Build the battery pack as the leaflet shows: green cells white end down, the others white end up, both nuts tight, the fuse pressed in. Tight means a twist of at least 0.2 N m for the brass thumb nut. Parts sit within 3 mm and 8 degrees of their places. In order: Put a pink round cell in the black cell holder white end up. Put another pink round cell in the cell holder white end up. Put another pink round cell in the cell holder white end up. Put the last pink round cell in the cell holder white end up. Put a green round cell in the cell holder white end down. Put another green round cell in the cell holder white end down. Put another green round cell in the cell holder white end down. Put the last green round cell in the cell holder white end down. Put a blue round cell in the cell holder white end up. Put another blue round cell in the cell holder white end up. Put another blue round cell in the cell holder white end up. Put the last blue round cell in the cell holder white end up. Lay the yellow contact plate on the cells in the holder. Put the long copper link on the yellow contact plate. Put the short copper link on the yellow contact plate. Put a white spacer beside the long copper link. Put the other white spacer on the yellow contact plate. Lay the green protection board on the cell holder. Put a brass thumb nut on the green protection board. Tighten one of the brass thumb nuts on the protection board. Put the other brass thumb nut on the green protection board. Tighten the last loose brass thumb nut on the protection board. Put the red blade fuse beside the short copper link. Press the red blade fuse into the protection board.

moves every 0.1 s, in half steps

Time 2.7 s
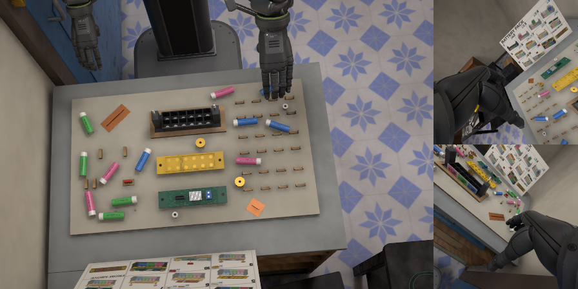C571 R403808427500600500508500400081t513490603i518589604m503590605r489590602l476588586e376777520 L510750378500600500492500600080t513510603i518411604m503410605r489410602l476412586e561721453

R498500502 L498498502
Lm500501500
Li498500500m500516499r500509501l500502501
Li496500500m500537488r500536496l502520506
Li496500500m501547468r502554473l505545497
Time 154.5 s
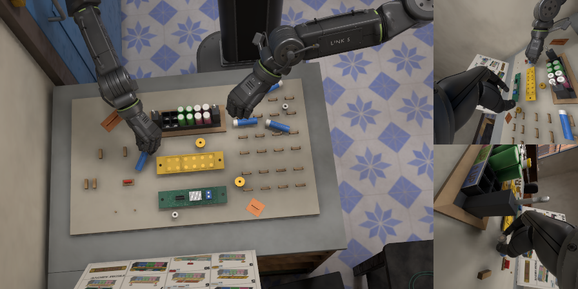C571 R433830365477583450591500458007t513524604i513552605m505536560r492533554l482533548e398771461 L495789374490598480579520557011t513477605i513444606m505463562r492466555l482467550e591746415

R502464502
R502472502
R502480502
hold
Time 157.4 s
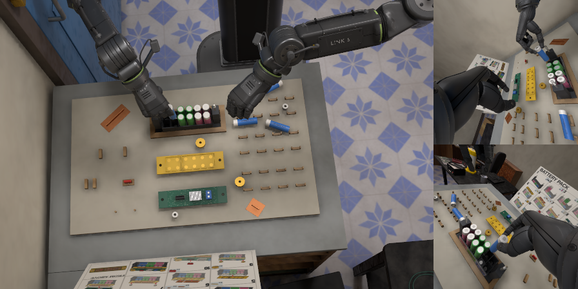C571 R451803382523597509544498410006t513526604i513551605m505538553r492536547l482535543e397771464 L495789374490598480579520557011t513477605i513444606m505463562r492466555l482467550e591746415

R503502505497500504500
R503506505495500507500
R505516507
R503524505e511516508
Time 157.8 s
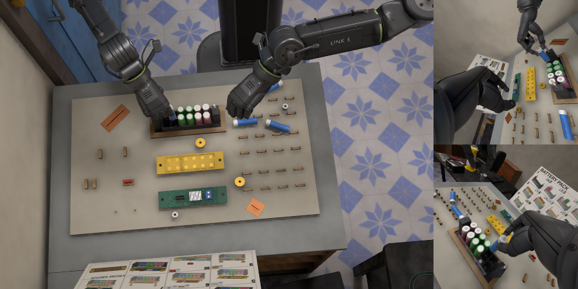C571 R451805382520598507544498410006t513526604i513551605m505538553r492536547l482535543e397772465 L495789374490598480579520557011t513477605i513444606m505463562r492466555l482467550e591746415

R503534505498500502500
R502540502
R502538502
R502532502
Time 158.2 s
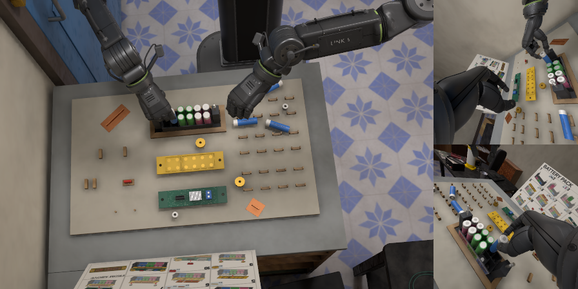C571 R452810382520598507544497410006t513526604i513551605m505538553r492536547l482535543e399774467 L495789374490598480579520557011t513477605i513444606m505463562r492466555l482467550e591746415

R502522502
R502514502
hold
hold
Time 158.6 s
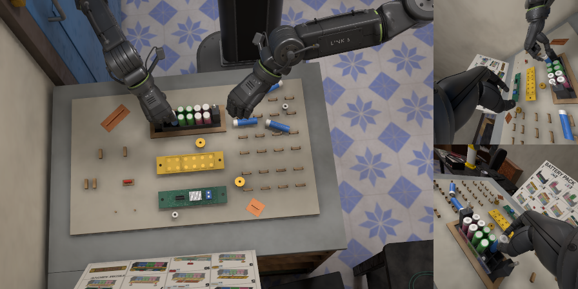C571 R452814382520598507544497410006t513526604i513551605m505538553r492536547l482535543e400775467 L495789374490598480579520557011t513477605i513444606m505463562r492466555l482467550e591746415

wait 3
R500500502
hold
R500502502
R500504500
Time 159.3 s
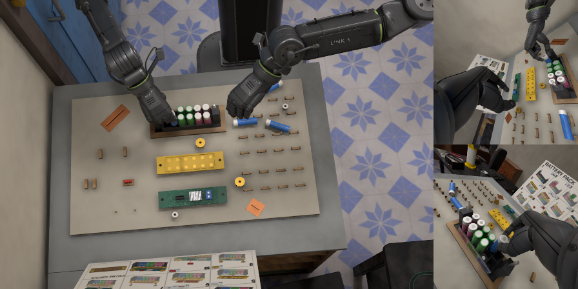C571 R451814382520598507544497410006t513526604i513551605m505538553r492536547l482535543e400775467 L495789374490598480579520557011t513477605i513444606m505463562r492466555l482467550e591746415

R502506500
R502508502
R502508502
R502510502
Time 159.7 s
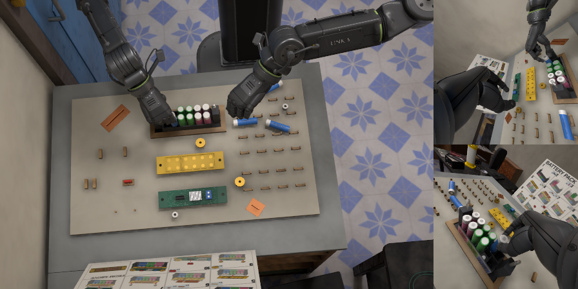C571 R451816382520598507544497410006t513526604i513551605m505538553r492536547l482535543e400776467 L495789374490598480579520557011t513477605i513444606m505463562r492466555l482467550e591746415

R502510502
R502512502
R502512502
R502510502
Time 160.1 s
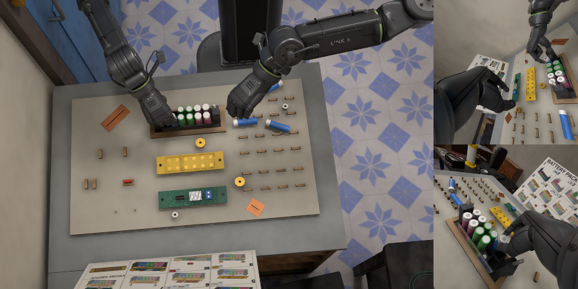C571 R451818382520598507544497410006t513526604i513551605m505538553r492536547l482535543e401776468 L495789374490598480579520557011t513477605i513444606m505463562r492466555l482467550e591746415

R502510502
R502510502
R502510502
R502512502
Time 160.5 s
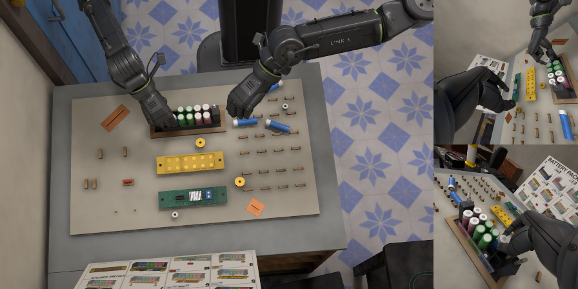C571 R451820382520598507544497410006t513526604i513551605m505538553r492536547l482535543e402777468 L495789374490598480579520557011t513477605i513444606m505463562r492466555l482467550e591746415

R502512502
R502510502
hold
hold
hold
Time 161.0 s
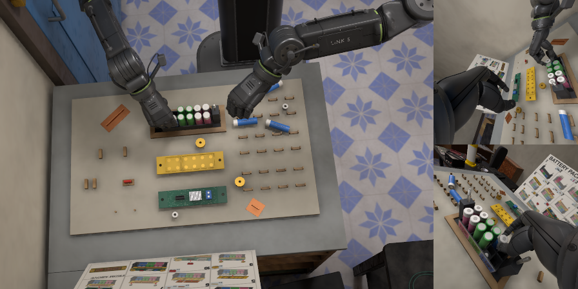C571 R451821382520598507544497410006t513526604i513551605m505538553r492536547l482535543e402778468 L495789374490598480579520557011t513477605i513444606m505463562r492466555l482467550e591746415

Rt501509497i502491497
Rt500499500i500499500
Ri500501500
Rt500499500i499502500
Rt500498500i500502500
Ri500502500
Rt500498500
Rt500499500i500502500m500500502r500499502l500499502
R502490502t500501500m500499505r500498505l500499504
